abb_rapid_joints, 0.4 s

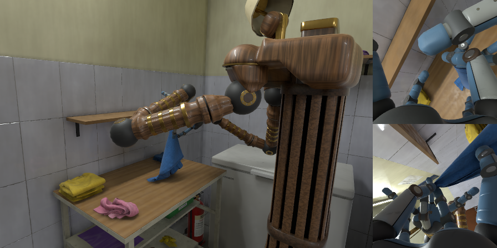R joints 84 37 -94 132 79 -36 -130, 620 -63 380, 54 84 0, -83 53 -17, 0, tips 0 -10 181, 116 0 177, 0 7 183, -116 0 177. L joints 39 70 -79 139 30 -88 153, 650 -11 411, 77 -35 -53, -41 -91 0, 50, tips 0 35 179, 146 0 157, 0 -35 179, -145 0 158. Torso joints 381. Base. Camera -207 993 592, 57 -80 -17, -81 -58 3
T_ROB_R: MoveAbsJ [83.7,36.7,-93.8,132.3,79.2,-36.1,-129.9], vmax, fine, tool0;
T_ROB_R: g_MoveTo 0.0;
T_ROB_R: Set_thumb [0.0,-10.1,181.3];
T_ROB_R: Set_index [115.8,0.1,177.0];
T_ROB_R: Set_middle [-0.1,7.1,182.6];
T_ROB_R: Set_ring [-115.6,0.3,177.2];
T_ROB_L: MoveAbsJ [39.0,70.2,-79.4,139.1,30.1,-87.8,152.7], vmax, fine, tool0;
T_ROB_L: g_MoveTo 50.0;
T_ROB_L: Set_thumb [0.0,35.1,179.1];
T_ROB_L: Set_index [146.0,0.0,157.4];
T_ROB_L: Set_middle [0.2,-34.5,178.8];
T_ROB_L: Set_ring [-145.3,0.4,158.1];
Set_torso [380.9];
Set_base [0.0,0.0,0.0];

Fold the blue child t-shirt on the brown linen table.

T_ROB_R: MoveAbsJ [83.6,36.9,-93.4,132.5,79.4,-36.2,-129.7], vmax, fine, tool0;
T_ROB_R: Set_thumb [0.0,3.5,173.9];
T_ROB_R: Set_index [116.4,0.1,176.4];
T_ROB_R: Set_middle [0.0,-11.6,172.8];
T_ROB_R: Set_ring [-116.0,0.3,176.5];
T_ROB_L: MoveAbsJ [39.6,70.1,-79.3,139.3,30.3,-87.6,152.4], vmax, fine, tool0;
T_ROB_L: Set_thumb [0.0,34.9,179.0];
T_ROB_L: Set_index [146.1,0.0,157.4];
T_ROB_L: Set_middle [0.3,-34.7,178.7];
T_ROB_L: Set_ring [-145.9,0.4,157.6];
Set_base [0.1,0.2,0.0];
